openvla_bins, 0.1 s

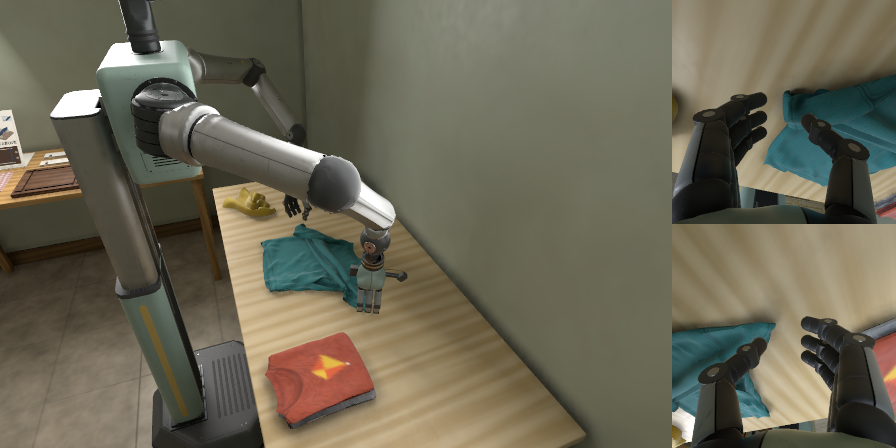R 93 221 1121, -2 78 62, -10 62 -78, 39, tips 0 -29 145, 23 28 146, 0 28 147, -23 28 146. L -142 -39 1502, 3 85 52, 72 34 -61, 39, tips 0 29 145, 23 -28 146, 0 -28 147, -23 -28 146. Base. Camera 897, 0 -82 -57

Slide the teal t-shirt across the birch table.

119 117 124 126 130 127 83 128 127 128 128 128 128 128 128 128 128 128 128 122 121 125 131 126 129 83 128 128 128 128 128 128 128 128 128 128 127 128 128 128 128
